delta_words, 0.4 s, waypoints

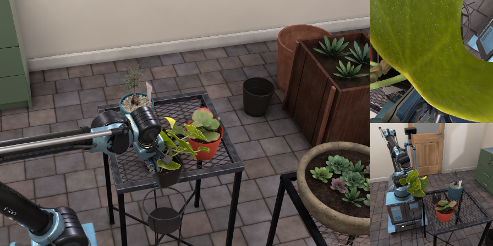R -71 1237 1197, 6 96 28, -86 19 -47, 3. Camera 2165, 2 66 75, 100 -3 0

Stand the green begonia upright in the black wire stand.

R left 6 down 89 near 35 cw 2 close 3
